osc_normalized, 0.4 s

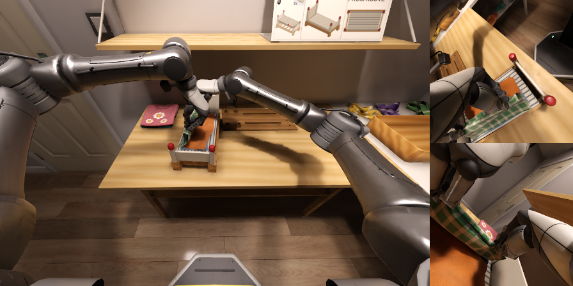R 725 86 940, 32 40 -86, 6 90 44, 0, tips 17 40 135, 25 54 136, 7 55 137, -11 51 132. L 567 96 938, 8 44 -90, 5 90 44, 0, tips 17 -41 136, 26 -54 136, 7 -54 136, -11 -51 131. Base. Head 0 45. Camera 137 0 1278, 70 0 -71, 0 -100 0

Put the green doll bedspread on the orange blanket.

[-0.006, -0.109, -0.058, 0.025, 0.037, 0.027, 1.00, 0.000, 0.000, 0.000, 0.000, 0.000, 0.000, 0.000, 0.000, 0.000, 0.000, 0.000, 0.000, -0.007, -0.096, -0.062, 0.016, 0.003, 0.001, 1.00, 0.000, 0.000, 0.000, 0.000, 0.000, 0.000, 0.000, 0.000, 0.000, 0.000, 0.000, 0.000, 0.000, 0.000, 0.000, 0.000, 0.000]
